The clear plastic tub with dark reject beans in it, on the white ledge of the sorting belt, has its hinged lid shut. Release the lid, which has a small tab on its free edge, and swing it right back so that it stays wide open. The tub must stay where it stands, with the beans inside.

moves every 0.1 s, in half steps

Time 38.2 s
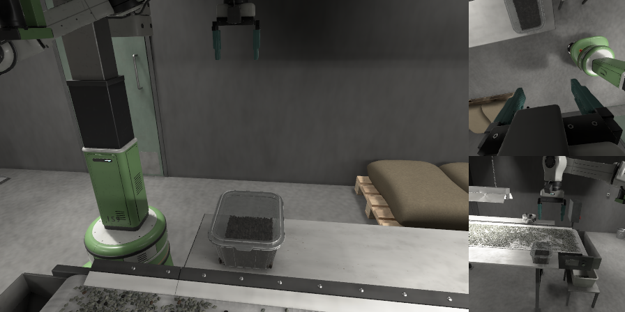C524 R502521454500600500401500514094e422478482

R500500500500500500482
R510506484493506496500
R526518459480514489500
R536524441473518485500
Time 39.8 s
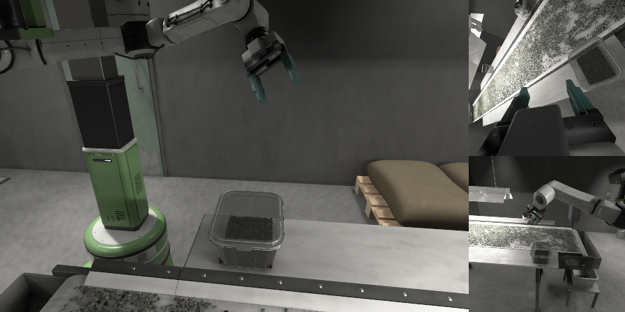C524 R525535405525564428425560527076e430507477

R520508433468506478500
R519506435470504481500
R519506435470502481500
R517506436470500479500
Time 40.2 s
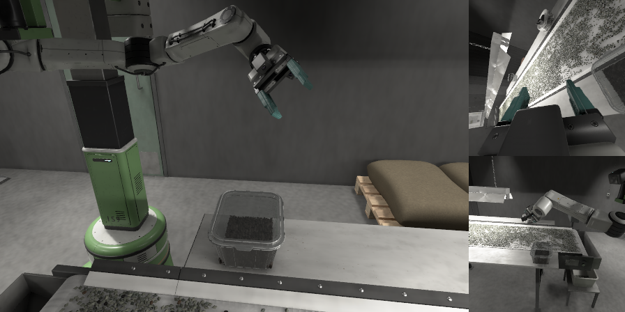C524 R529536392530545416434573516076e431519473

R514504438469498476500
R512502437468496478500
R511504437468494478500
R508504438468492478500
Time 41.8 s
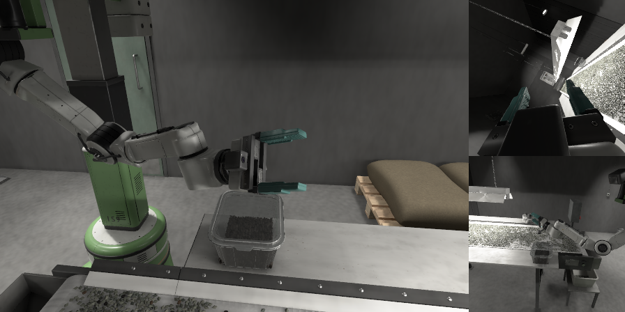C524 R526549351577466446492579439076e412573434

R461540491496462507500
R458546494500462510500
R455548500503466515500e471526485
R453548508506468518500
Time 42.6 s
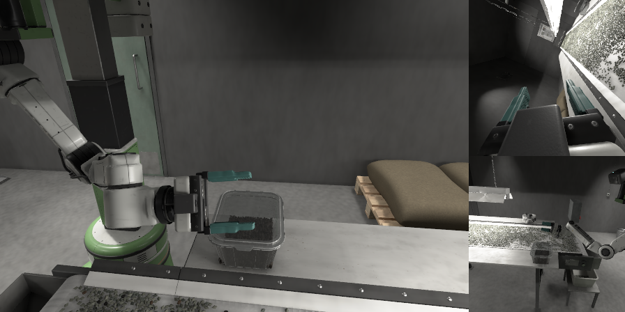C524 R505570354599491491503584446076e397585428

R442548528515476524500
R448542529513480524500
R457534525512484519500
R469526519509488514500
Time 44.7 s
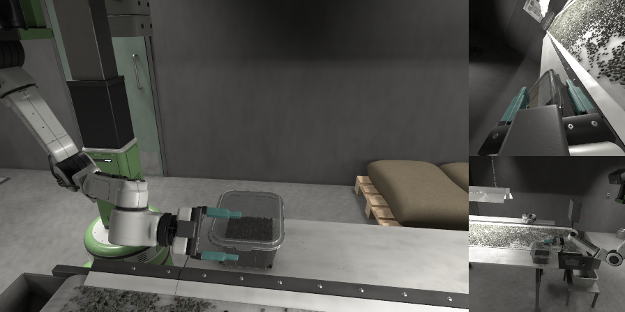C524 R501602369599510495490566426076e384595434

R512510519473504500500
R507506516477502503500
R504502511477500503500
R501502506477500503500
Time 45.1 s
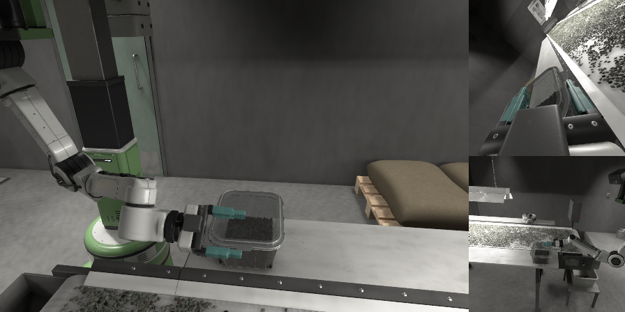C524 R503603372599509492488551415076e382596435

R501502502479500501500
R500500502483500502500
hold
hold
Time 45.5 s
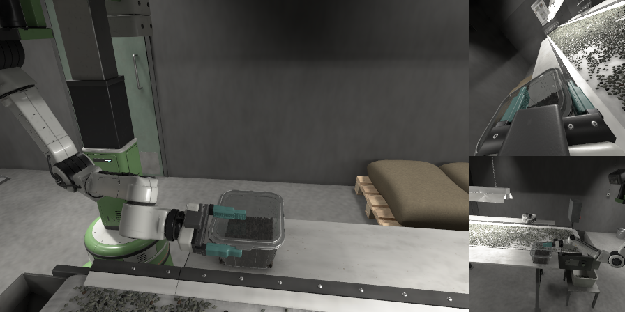C524 R503603373599509490487541410076e381596436

hold
hold
R499502496
R498502491
R498502491
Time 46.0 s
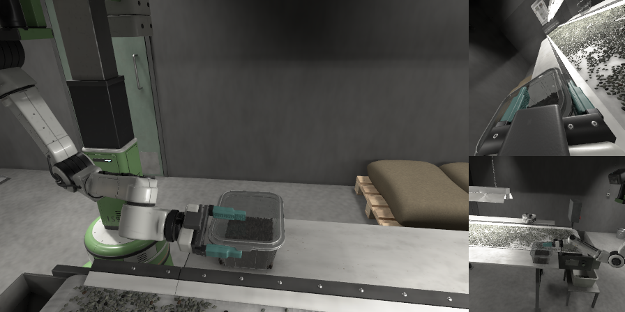C524 R503603372599509491488542410076e381596435

R497502493
R497504493496500501500
R498504491493500503500
R496506489491502504500
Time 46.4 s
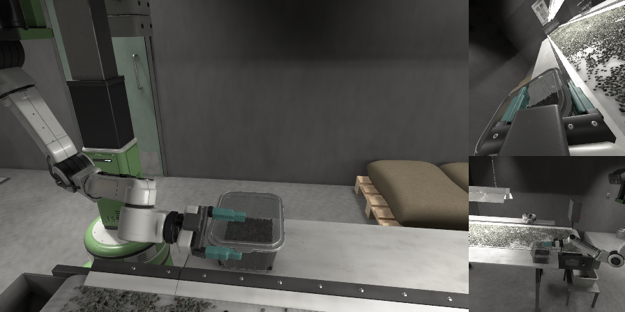C524 R503603371599509491488541410076e382595434

R496506489487502503497
R496506489485500505500
R497508487483500504500
R496506483480500506500
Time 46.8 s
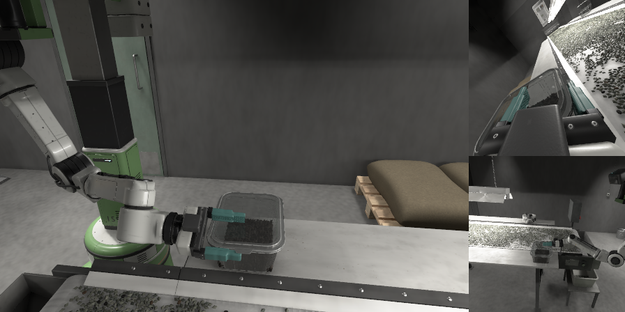C524 R503603370599508490488540409076e382595434

R495504478478500507500
R495502476
R494500474475500509490
R494498474
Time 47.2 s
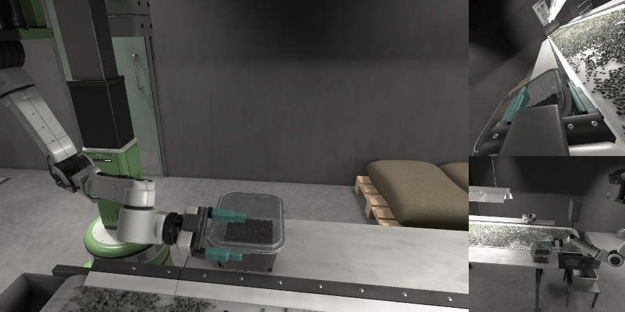C524 R503602370599508491489539409076e382595434

R494496474
R494494474
R494492474474504504504
hold
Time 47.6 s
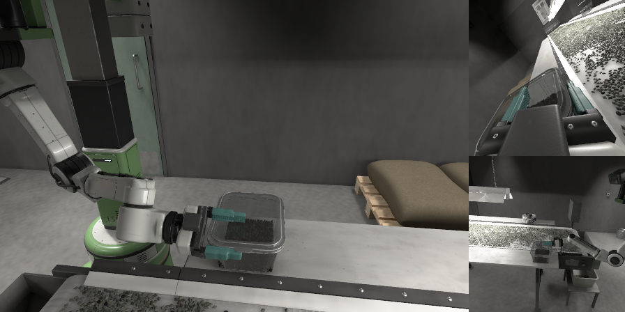C524 R503602370599509491488540409075e383595433

hold
hold
R497510497
R498512500
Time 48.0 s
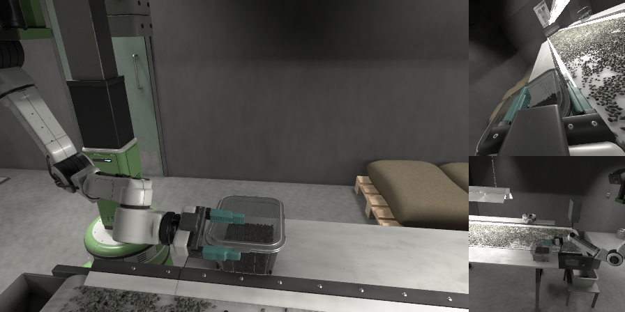C524 R502600366599507490488535407071e383595432

R497512497
Re504498507
R498512500
R498512500
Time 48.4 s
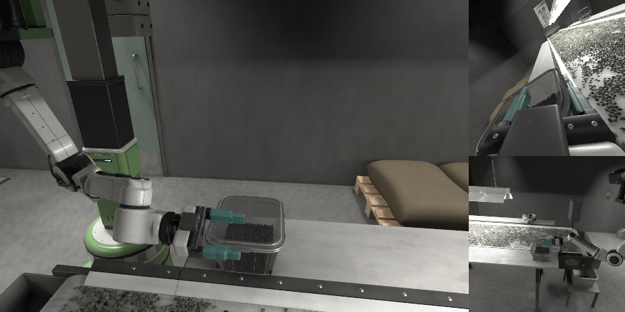C524 R502600366599507490488535407071e384594433

R498512501488500507500
R500514508492500506500
R500516518499500506500
R502518527505498505500
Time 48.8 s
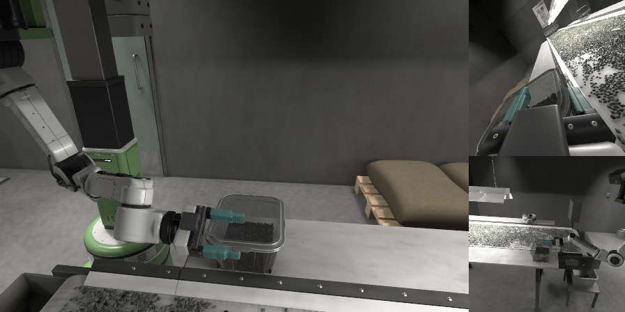C524 R502601368599508489487538408071e383595434

R502516525507498504500
R502514517510498502500
R502512509512500501510
R503510507508498502505
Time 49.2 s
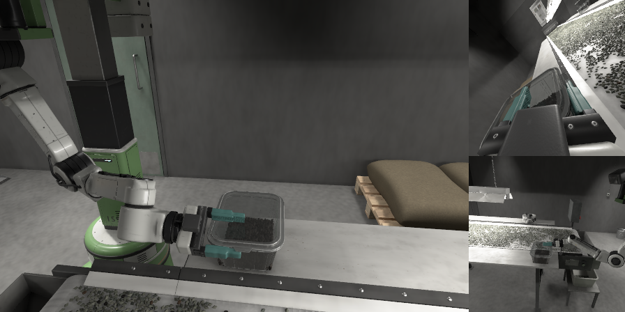C524 R503603371599508490487546412070e382595435

R501504506
hold
hold
R500498500
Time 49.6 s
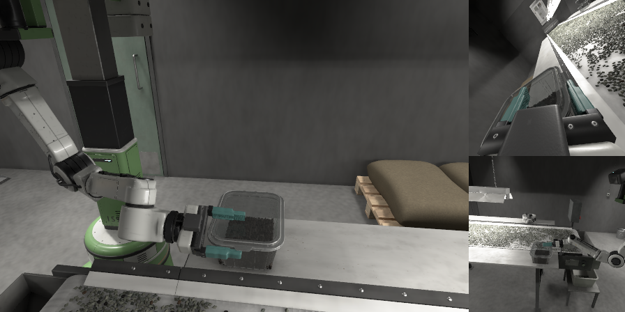C524 R503604372599509491488546412076e382595436

hold
hold
hold
R500502500496502501500
R500504502492502500500
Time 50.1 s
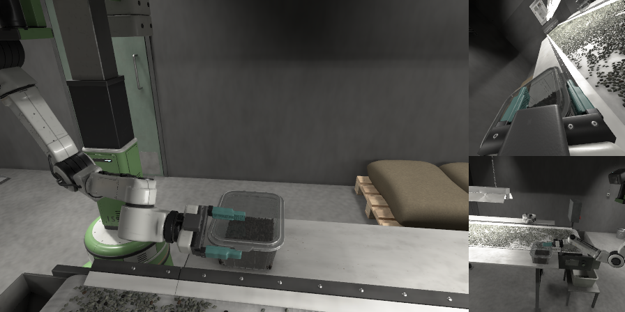C524 R503603372599509491488546412076e382595436

R500506502491500502500
R500508500491498502500
R499508498491500502500
R498510491
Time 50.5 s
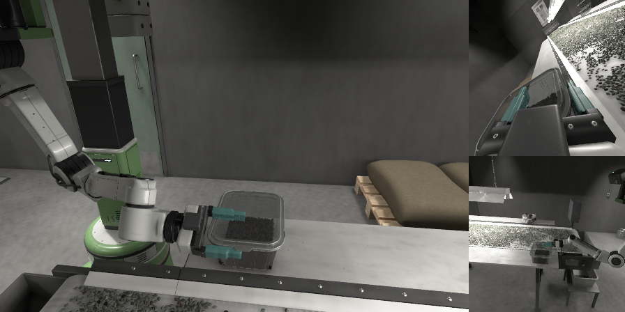C524 R503603372599508490488541410076e382596435

R497510487495500505500
R497510487
R498510491493500504500
hold
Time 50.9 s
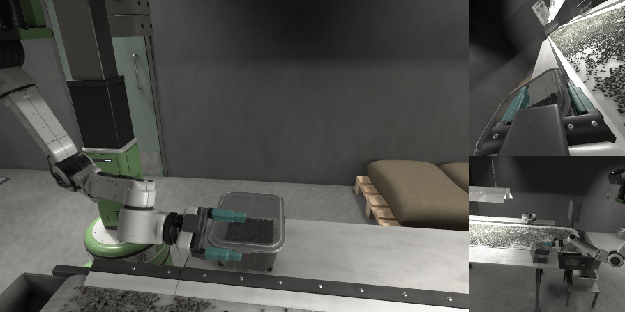C524 R503603370599508491488541410076e382595434

hold
hold
R496510493490502506500
R496510489
R496510491488502506500
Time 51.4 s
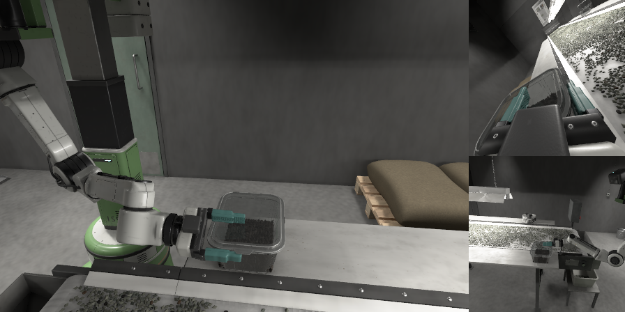C524 R503603369599508491489541409076e383595434

hold
hold
hold
R496510489488502506496
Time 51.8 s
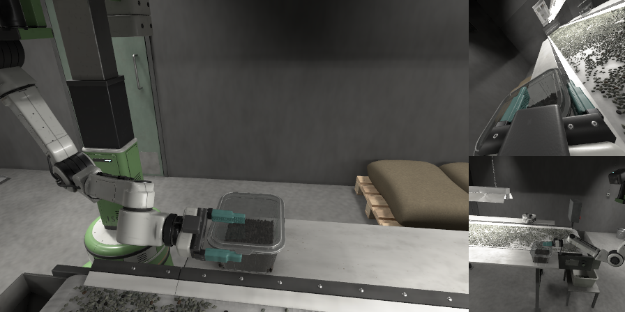C524 R503603369599508491489541409077e383595434

R496508483484502507500
R494506480482504506500
R493506476480504506500
R494502472478504507500
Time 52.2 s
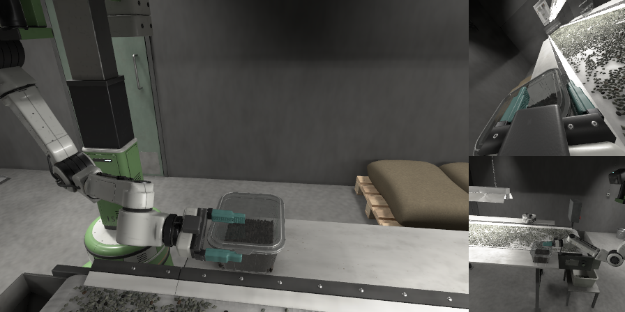C524 R503603369599508492490540409077e383595433

R493500470476504507500
R493496470476504507490
R493494470
R492498472476506507494
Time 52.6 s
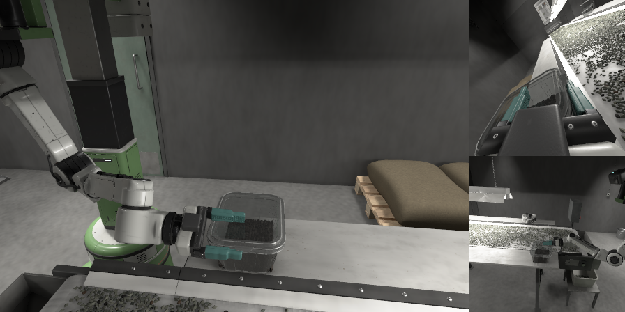C524 R503601369599509493490538408074e383594433

R494498472
hold
R492498472
hold
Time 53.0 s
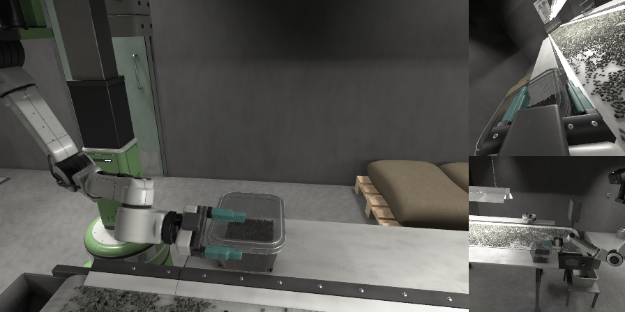C524 R503601369599509493490538408074e383594433

hold
R492500472479506503506
hold
hold
hold
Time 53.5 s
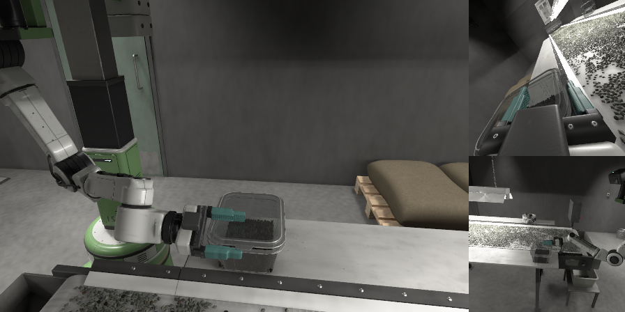C524 R503601369599509493490537407075e383594433

R494502482487506505500
R494500490489506504500
R496500499493506503500
R495500503498506501500
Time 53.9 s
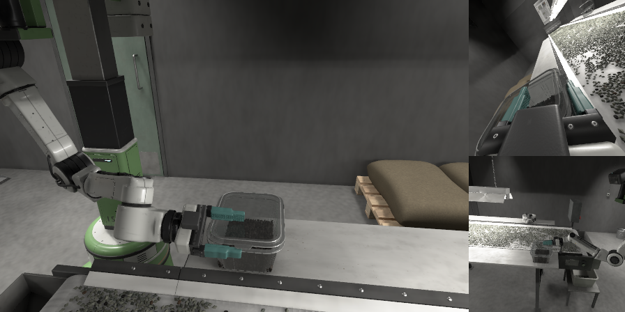C524 R502600369599509492489537408074e383595433

R497502503498506501500
R501502504498502501500
R506500512
R505500515
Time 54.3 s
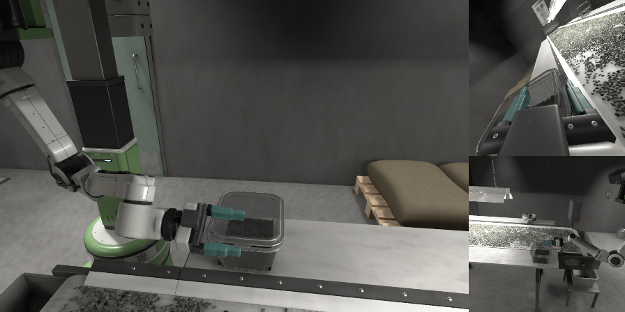C524 R502600370599509490487538408072e382595434

hold
hold
hold
R499494494498504501500
R499484487500506502500
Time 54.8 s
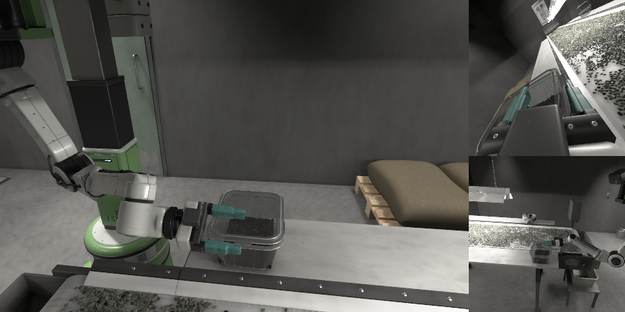C524 R503600371599509490487539409071e382595435

R499470485504506501500
R499458494511502498500
R500440502522502495500e514494511
R498424508531502491500e517492516
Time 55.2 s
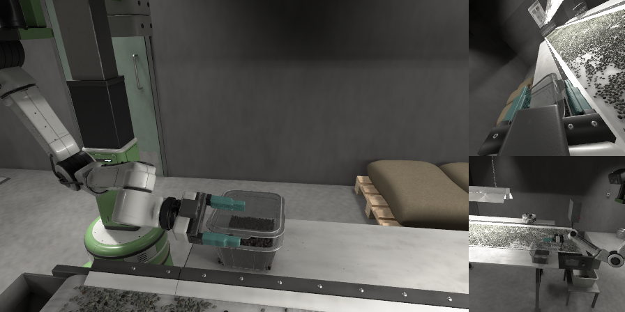C524 R502594369599510488485544411070e384595436

R502410519535502490500e518492521
R502404525537504490500e521492523
R504402536535504490500e522490528
R506406546531504491500e521488534
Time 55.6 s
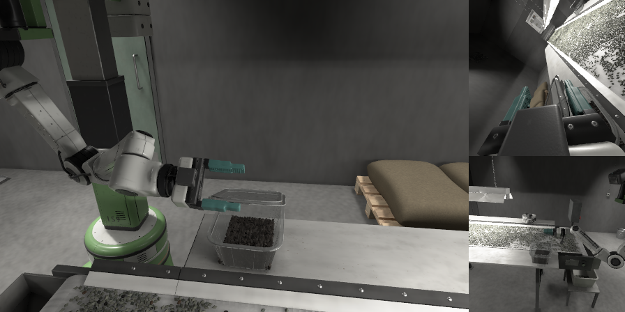C524 R503572374599505487487568428070e388593441

R510416564514502493500e516492539
R513432579493502496500e507496541
R513448587475502502500
R513460585468502505500
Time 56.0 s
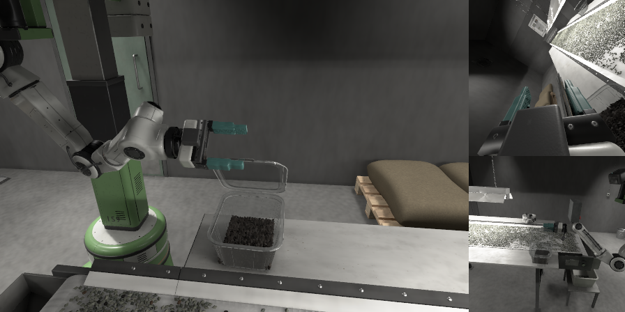C524 R505557390599503485487567427070e390592450

R508478553479500503500
hold
R500500500
hold
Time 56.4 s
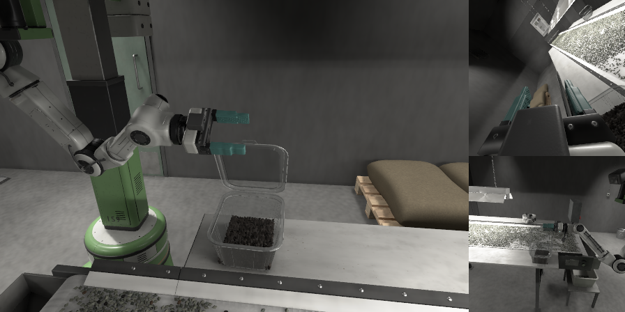C524 R506554396599503485486560421070e389592452

R501500506498500500500
R504492538483500502500
R508484574470500505500
R509482592464500506500
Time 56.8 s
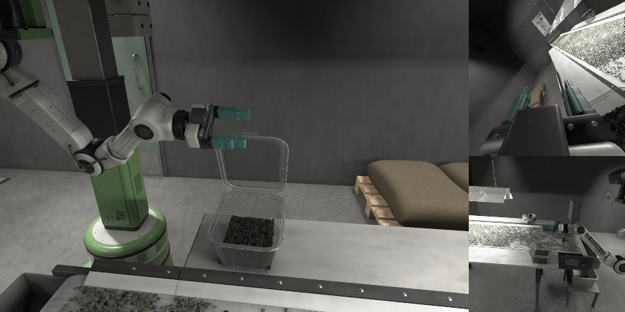C524 R507553404599503485485551415070e388592454

R509490592462500506500e486502536
R511498593462500506500
R512506591461500507500
R512516589461500507500
